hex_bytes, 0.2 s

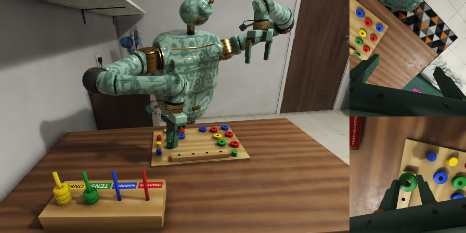R -30 385 619, -11 99 -6, -48 0 88, 36. L 362 151 904, 0 100 0, 87 0 49, 110. Camera 477, -2 42 91, 100 5 0

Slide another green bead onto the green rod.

A9C73574F800800800FFC800800800800800800000
